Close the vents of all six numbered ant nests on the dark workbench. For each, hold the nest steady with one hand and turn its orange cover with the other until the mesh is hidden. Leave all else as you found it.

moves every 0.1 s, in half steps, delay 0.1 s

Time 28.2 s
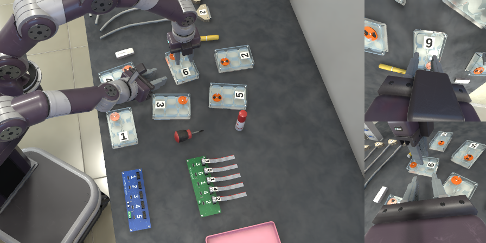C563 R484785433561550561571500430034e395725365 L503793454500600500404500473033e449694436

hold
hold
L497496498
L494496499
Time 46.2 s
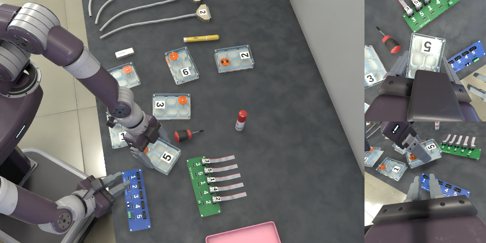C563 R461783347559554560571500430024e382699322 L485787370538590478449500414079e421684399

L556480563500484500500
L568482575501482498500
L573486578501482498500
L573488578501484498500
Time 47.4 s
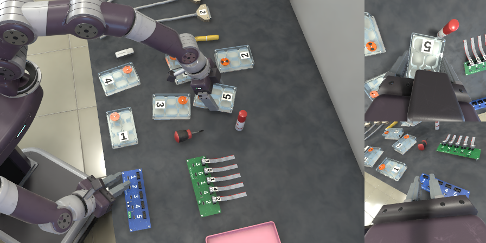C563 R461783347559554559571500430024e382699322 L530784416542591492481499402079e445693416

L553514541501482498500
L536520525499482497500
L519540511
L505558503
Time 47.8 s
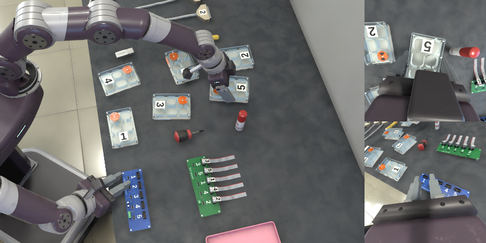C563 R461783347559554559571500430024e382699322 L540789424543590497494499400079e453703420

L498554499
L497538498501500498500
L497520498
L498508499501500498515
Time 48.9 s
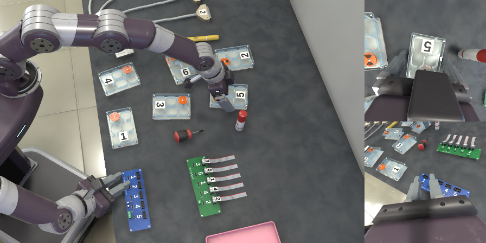C563 R461783347559554560571500430024e382699322 L541801424544590498494500400094e456712420

L500436521500494500500
L503456543499490497500
L510470565500486496500
L514478581500486496500
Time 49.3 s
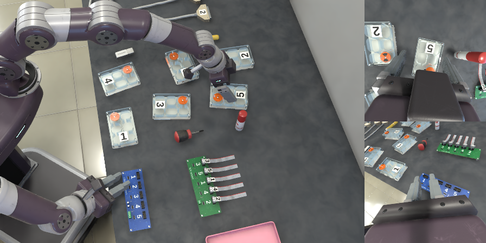C563 R461783347559554560571500430024e382699322 L541789429545590499498500400094e454705422

L514486590500486496500
L512494594500486496500
L512502585500486496500
L509510574500488496500
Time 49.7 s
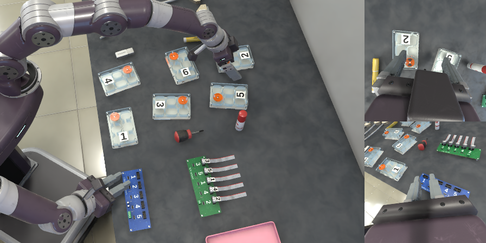C563 R461783347559554560571500430024e382699322 L544787448547588504509500400094e455708430

L507516557503488495500
L505516537503490495500
L502508517
hold
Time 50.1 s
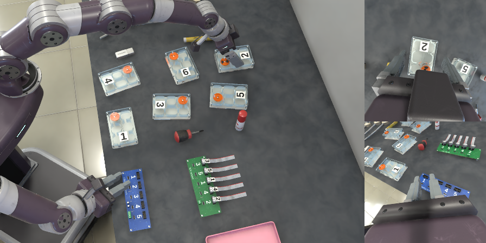C563 R461783347559554560571500430024e382699322 L546790461549587508517500401094e456714436

hold
hold
hold
L498524499
L498550499500498500500
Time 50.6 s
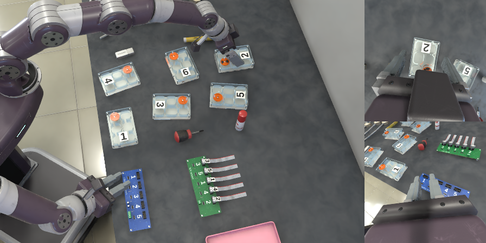C563 R461783347559554560571500430024e382699322 L547791461549587509518500402094e456715436

L498548499
L498526499500500500500
L497508498
hold
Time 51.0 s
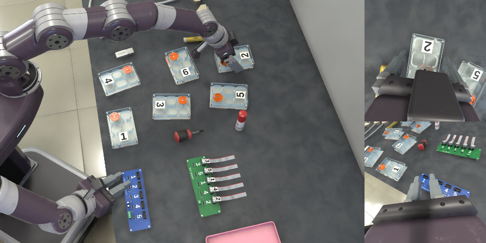C563 R461783347559554560571500430024e382699322 L547800461549587509519500402094e458722436

hold
L498498499500500500474
hold
hold
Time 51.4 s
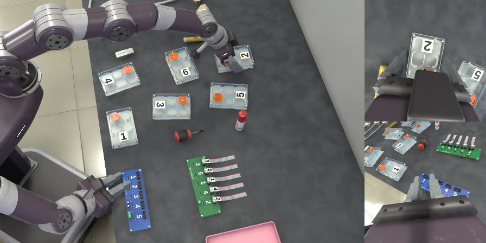C563 R461783347559554560571500430024e382699322 L547800461549587509518500402079e458722436

hold
L496494500
L496482500
L498464499
L498440499
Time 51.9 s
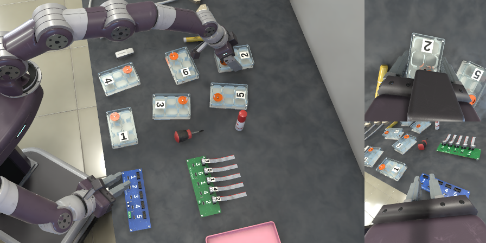C563 R461783347559554560571500430024e382699322 L547799461549587509518500402079e457721436

L494424494500502500500
L479438477500508500500
L465464453500516500500
L453478432500520500500
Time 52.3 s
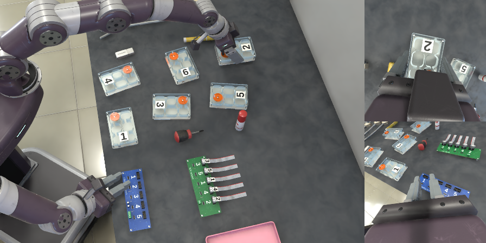C563 R461783347559554560571500430024e382699322 L545787459549587508516500401079e455710435

L444482420500522500500
L438486415499520502500
L436488414499518502500
L438490415499518502500
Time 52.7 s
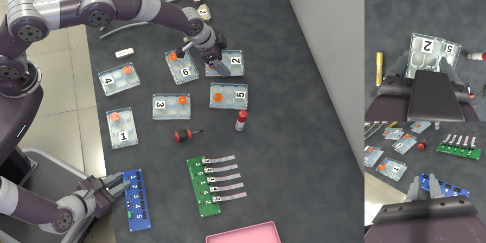C563 R461783347559554560571500430024e382699322 L535783443550586501501501400079e447697428

L439494413499516502500
L439496413499516502500
L438496415499516502500
L438496415499516502500
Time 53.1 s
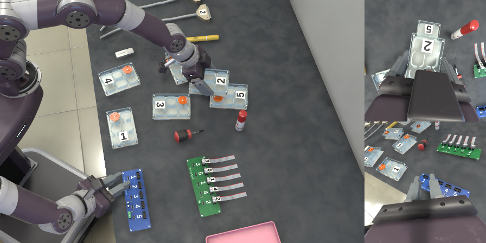C563 R461783347559554560571500430024e382699322 L522782424550587495489501401079e439689420

L437498412500516500500
L437500412500516500500
L437500412497514501500
L439502413497516501500
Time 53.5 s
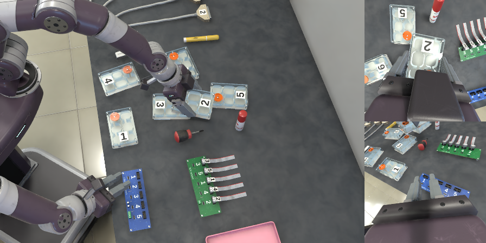C563 R461783347559554560571500430024e382699322 L509782406549587490478501402079e430684413

L439504413499518502500
L437506412500518500500
L439508413500518500500
L442508419499520502500
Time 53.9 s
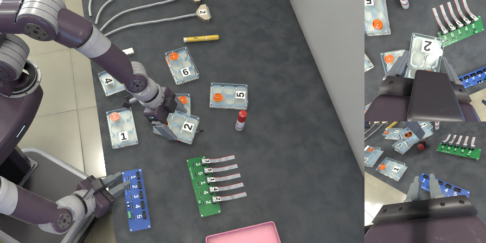C563 R461783347559554560571500430024e382699322 L497783387547587484467501406079e423682406

L449510428499520502500
L459510443497518501500
L471516458497516501500
L483538477
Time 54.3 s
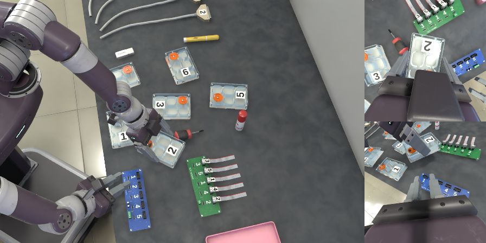C563 R461783347559554560571500430024e382699322 L487786372544587478454500411079e418683401

L495558493
L498556499
L497540501
L497520501501500498500e506518497
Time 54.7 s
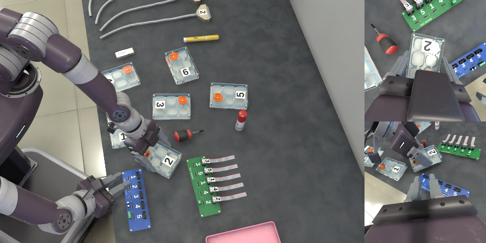C563 R461783347559554560571500430024e382699322 L485797369543587475451500413079e418694400

L497508501501500498515e509506496
L500502500
hold
hold
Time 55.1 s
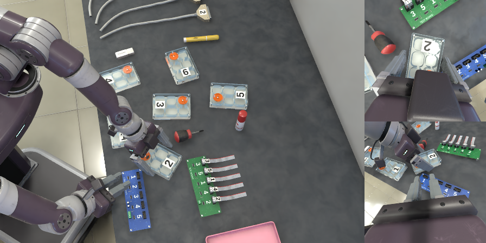C563 R461783347559554560571500430024e382699322 L485800369543587476451500413094e418696400

R499498502 L498496499
R506500515 L506484494503500506500
R514504528500500500497 L515472490508500514500
R521504537 L518474487509500517500
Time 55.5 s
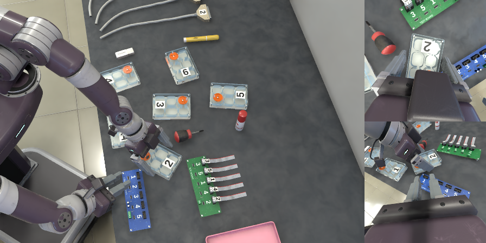C563 R462783348559554560571500430024e383699322 L486799369542588476451500413094e421694399

R523502540 L518482487509500517500
R520502541 L516486488509500517500
R522502542 L517486486508500514500e545478477
R531504556 L522486485509500517500
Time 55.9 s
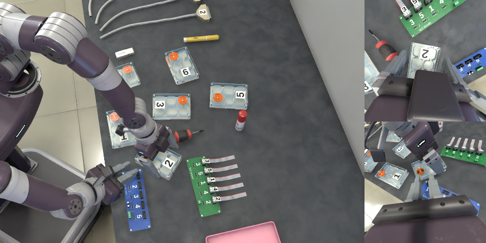C563 R467784357559555560571500430021e386701327 L490795366530594483451500413094e438681391

R539508574 L528484483513500521500
R538512572 L523488488513500518500
R529514555 L514492492507500508500
R513508530 L505496496503500502500
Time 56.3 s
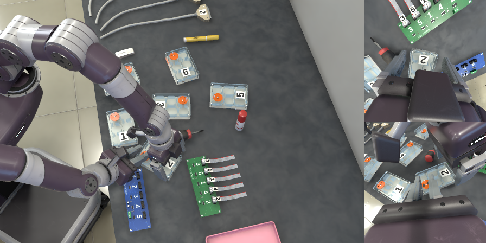C563 R475787371559555560571500430021e391706334 L495792363516598490451500413094e443683387

R501500510
hold
hold
R499514497502500501500 L500520500498500499500
